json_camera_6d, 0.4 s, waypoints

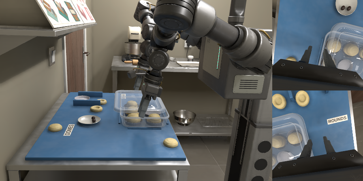R 0 -14 1255, -30 91 27, -5 -30 95, 38. L 20 82 932, -30 92 24, -6 -27 96, 39. Base. Camera 430, 4 -96 -28
{"right": {"position": [0.000, -0.014, 1.255], "rotation": [-0.953, -0.268, -0.138, -0.053, -0.303, 0.952], "gripper": 0.038}, "left": {"position": [0.020, 0.082, 0.932], "rotation": [-0.952, -0.275, -0.134, -0.059, -0.267, 0.962], "gripper": 0.039}, "base": [0.000, 0.000, 0.000]}

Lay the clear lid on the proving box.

{"right": {"position": [0.022, 0.007, 1.242], "rotation": [-0.954, -0.267, -0.139, -0.059, -0.285, 0.957], "gripper": 0.040}, "left": {"position": [0.041, 0.100, 0.929], "rotation": [-0.955, -0.268, -0.132, -0.053, -0.282, 0.958], "gripper": 0.040}, "base": [0.000, 0.000, 0.000]}
